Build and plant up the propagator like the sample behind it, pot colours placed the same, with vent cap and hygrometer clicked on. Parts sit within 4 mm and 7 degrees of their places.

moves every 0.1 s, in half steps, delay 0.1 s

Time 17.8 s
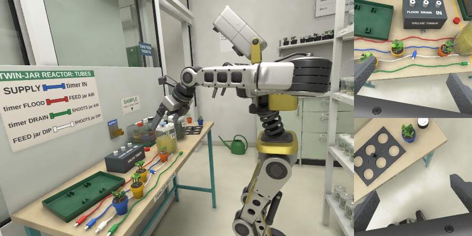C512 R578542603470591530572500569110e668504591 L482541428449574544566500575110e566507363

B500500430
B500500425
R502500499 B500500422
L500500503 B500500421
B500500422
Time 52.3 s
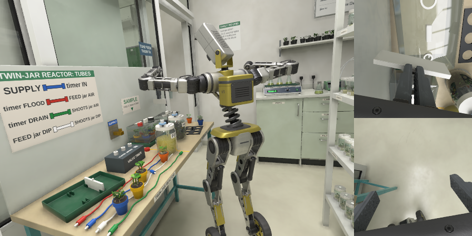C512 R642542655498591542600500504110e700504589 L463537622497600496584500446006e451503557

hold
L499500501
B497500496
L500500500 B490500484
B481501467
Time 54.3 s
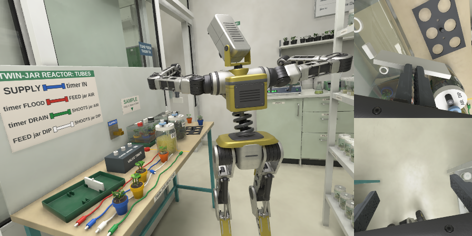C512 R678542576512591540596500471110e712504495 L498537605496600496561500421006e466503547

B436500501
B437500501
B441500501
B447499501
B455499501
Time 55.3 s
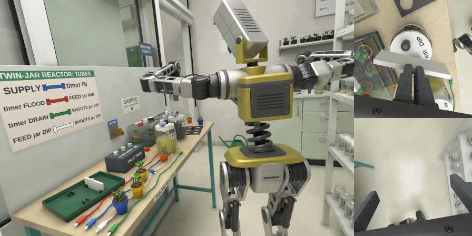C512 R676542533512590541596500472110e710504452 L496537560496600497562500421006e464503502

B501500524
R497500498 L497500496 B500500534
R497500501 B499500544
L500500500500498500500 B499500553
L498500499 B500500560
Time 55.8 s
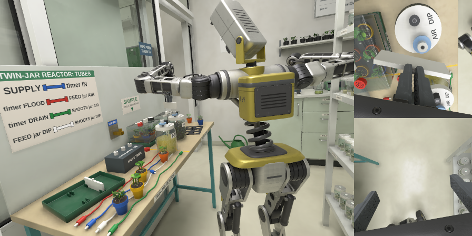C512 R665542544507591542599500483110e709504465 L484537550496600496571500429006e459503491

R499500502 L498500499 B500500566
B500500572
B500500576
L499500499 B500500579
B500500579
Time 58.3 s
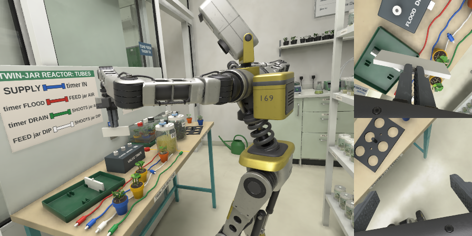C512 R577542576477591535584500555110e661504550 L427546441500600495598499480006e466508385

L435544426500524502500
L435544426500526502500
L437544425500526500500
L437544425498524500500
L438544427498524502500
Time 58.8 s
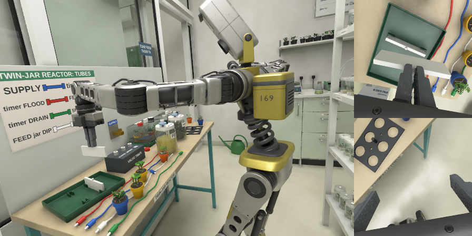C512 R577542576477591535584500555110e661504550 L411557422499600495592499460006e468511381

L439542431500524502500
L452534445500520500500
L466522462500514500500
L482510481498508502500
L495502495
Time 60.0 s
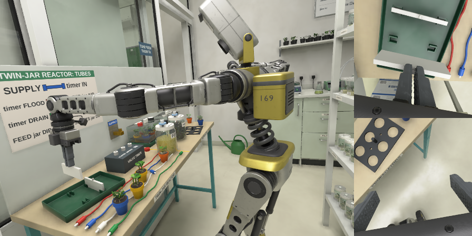C512 R577542576477591535584500555110e661504550 L398566407497600495583500445006e467513383

hold
hold
L500524500502500500500
L500550500
L500570498e498514502
L500574500e495514507
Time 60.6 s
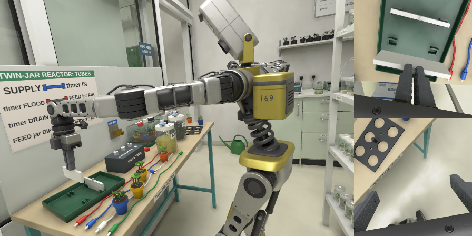C512 R577542576477591535584500555110e661504550 L398571407497600496583500445006e467515384

L500564500
L500548500
L500526500
hold
hold
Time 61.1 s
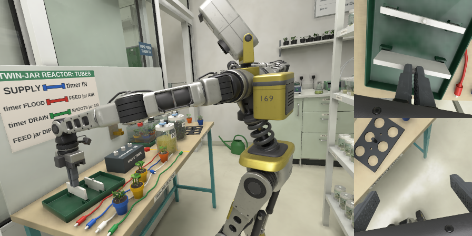C512 R577542576477591535584500555110e661504550 L398586407497600496583500445006e466518385

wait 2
L498500500
L498502500
L498506500500502500500
L500508498
L500510498
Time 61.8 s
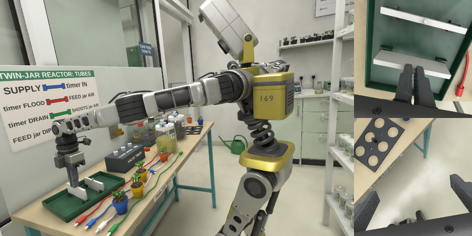C512 R577542576477591535584500555110e661504550 L398587407497600496583500444006e466519386

L500510500
L500514500
L500516500
L500518500
L500520500
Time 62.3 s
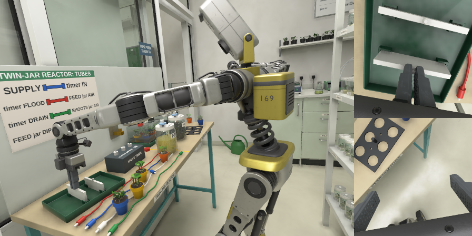C512 R577542576476591535584500555110e661504550 L398588407496600496583501444006e466519386

L500522500
L500522500
L500522500
L500524500
L500528500
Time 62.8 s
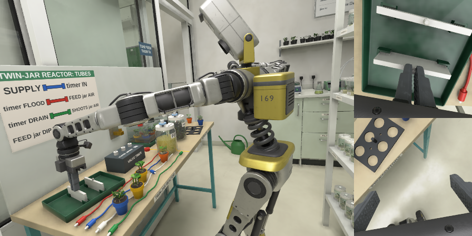C512 R578542576476591535584501555110e661504550 L398590407496600496583501444006e466520387

L500532500500500498500
hold
L498506500
hold
hold
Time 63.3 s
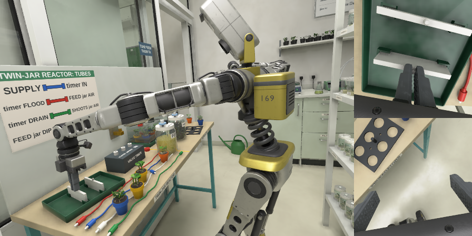C512 R577542576477591535584500555110e661504550 L398590407497600496583500444006e466520387

hold
hold
hold
L498502500
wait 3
L500500500
hold
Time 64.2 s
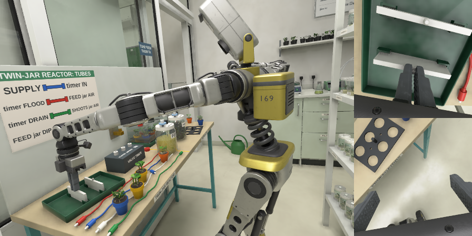C512 R577542576477591535584500555110e661504550 L398590407497600496583500444006e466520387

hold
hold
R500500500500500500460 L500500500500500500520
R500500500500500500460
R500500500500500500460
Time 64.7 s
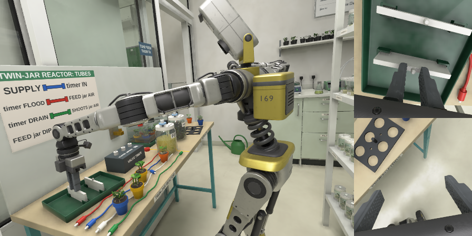C512 R577542576477591535584500555080e661504550 L398590407497600496583500444026e466520387

R500500500500500500474
hold
hold
R501502506500498500500 L500496500
R502508528500494500500 L500474500
R506514556500488500500 L500448502
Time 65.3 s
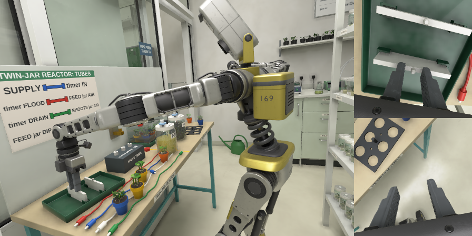C512 R577542577476591535583500556044e661503549 L398589407497600496583500444026e466519386

R509520582500480500500 L506434509500494500500
R508524596500476500500 L514430518502486498500
R503528602502472502500 L522440528505476497500
R496530601502470502500 L530452535507468496500
R490534598502466502500 L534460538509466496500
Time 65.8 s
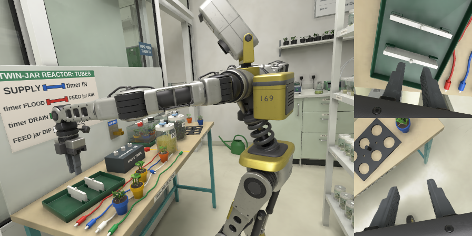C512 R579548598470590530572500570044e660505551 L400574411498600498588500453026e467515383

R483534593502464502500 L535466540511466496500
R476536583502464500500 L534470538511464496500
R469536568502464500500 L536472535509464496500
R460536551500462502500 L536474533510466498500
R452536536500462502500 L537476531510466498500
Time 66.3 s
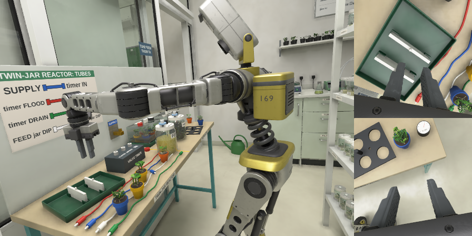C512 R574557621461590519545500589044e646521561 L410564421501600507599500484026e470513378

R445536520502464502500 L537478529510464498500
R438536507502464500500 L536480527510464500500
R431534492502464500500 L538480527511464502500
R426536477502464502500 L539480522511464502500
R419536464500464502500 L539480520511466502500
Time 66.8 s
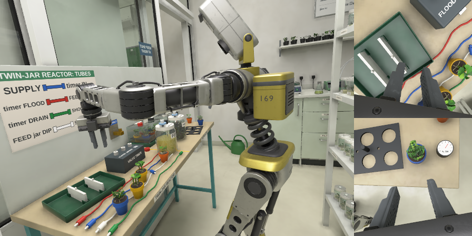C512 R558567626456590505512500599044e627530568 L420558429497599516599500517026e474512371

R415534452500464500500 L539480520511466502500
R412530443500468500500 L539480520511464502500
R418530437500470502500 L540480516509464504500
R419526433500472502500 L542480514509466504500
R425524434500476500500 L541482512509466504500
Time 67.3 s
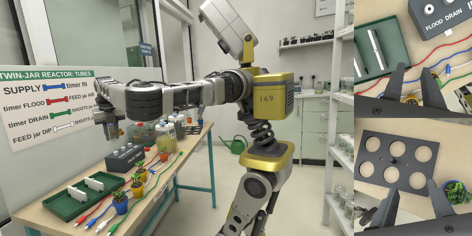C512 R534577611456589490477500597044e610537568 L432552435486596523586501551026e480512363

R440516447500482500500 L543482509509464504500
R460512463500488502500 L544480507508464507500
R482506481500494502500 L544480505508464507500
L544480503508466507500
L545480501506466507500
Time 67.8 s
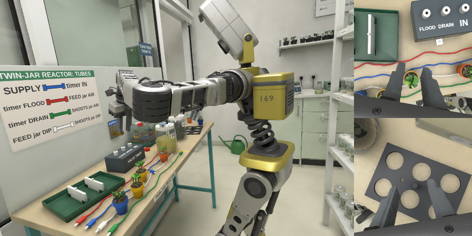C512 R522580600457589485465500594044e604539567 L443547437474594523567500574026e484512359

L543482499506466507500
R500500500 L535486499503472505500
L524490497503482504500
L512496500
L504498499500498500500
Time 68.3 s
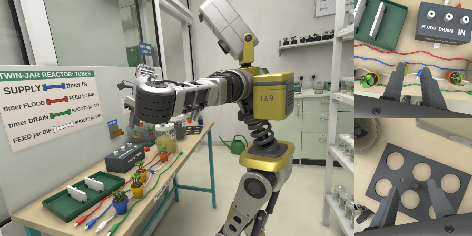C512 R522580600457589484465500594044e604539567 L453543437462591519545500589026e486512358

L500500500
hold
R498504500
R493518497
R489534494
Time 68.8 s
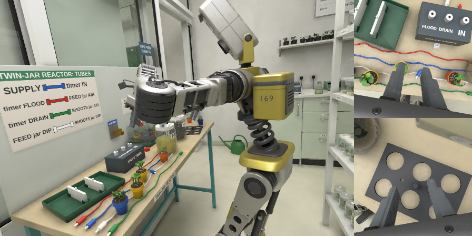C512 R522581600457589485465500594044e604540567 L453543437462591519545500589026e486512358

R491550496
R496558499
R500552500
R500540500
R500530500
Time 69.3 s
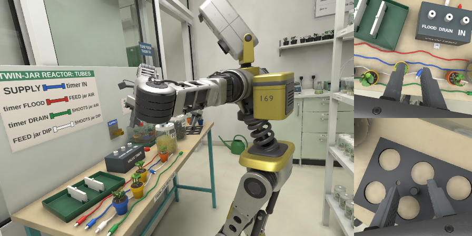C512 R520594599457589484465500594044e602544565 L453543437462591519545500589026e486512358

R500522500
R500512500
R500504500
hold
hold
R500500500500500500460
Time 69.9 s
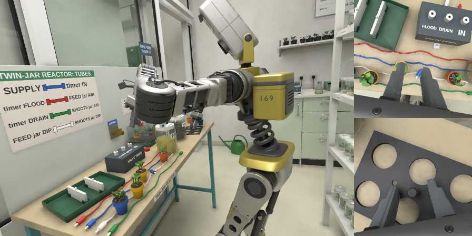C512 R520598599457589484465500594044e601545564 L453543437462591519545500589026e486512358

R500500500500500500460
R500500500500500500462
hold
R500494500
R500470500
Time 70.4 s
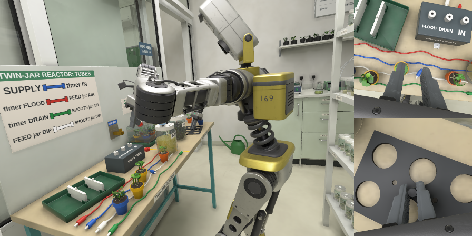C512 R520598599457589484465500594012e601545564 L453543437462591519545500589026e486512358

R500440500
R500414500
R500398500
R500392500
R495394497500502500500
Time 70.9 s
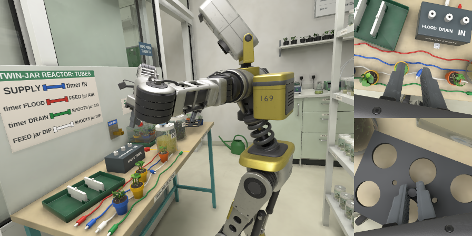C512 R520581599457589485466499594012e603539567 L453543437462591519545500589026e486512358

R484396493500506500500
R469402486500512500500
R448414476500518500500
R433430465500524500500
R423450455500530500500
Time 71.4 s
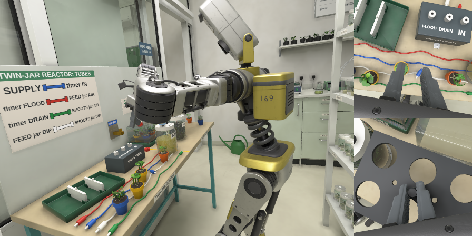C512 R514554596456589489474499597012e597529569 L453543437462591519545500589026e486512358

R420464447500534500500
R422474441500536500500
R427478435498538502500
R434484430498538502500
R441488424500536500500
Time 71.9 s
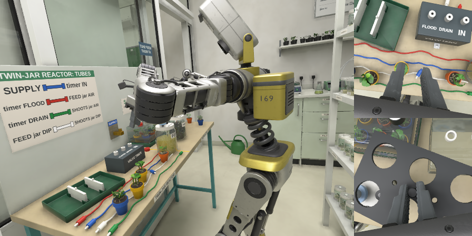C512 R493544581455589503505500600012e582524566 L453543437462591519545500589026e486512358

R446492419500536500500e443502471
R452496416500536502500
R459502412500536500500
R468504413500534500500
R477504427498526500500
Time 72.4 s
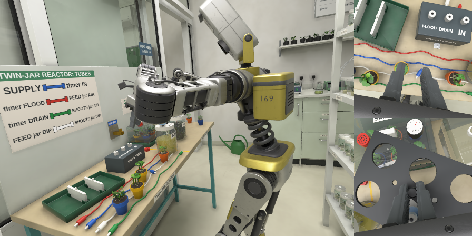C512 R479543560458589518539499592012e567524558 L453543437462591519545500589026e486512358

R485504450498518500500
R495502477
R499502494500502500500
hold
R500500500
B500500501
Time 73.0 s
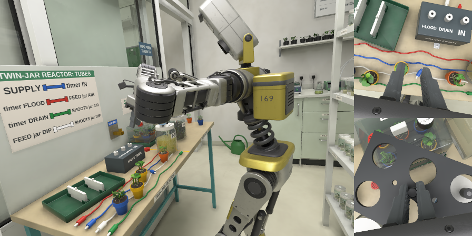C512 R475544548461589524551500586012e560524553 L453543437462591519545500589026e486512358

B500500510
B500500525
L500500498 B500500542
R497500496 L499500496 B500500555
L499500496500498500500 B500500564
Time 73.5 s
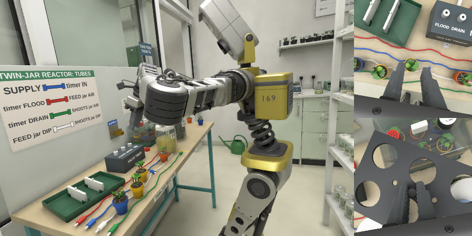C512 R467544538459589520543500590012e553524552 L455543425461591515536500593026e493512351

R500498498 B500500568
B500500568
B500500563
B500500553
B500500540
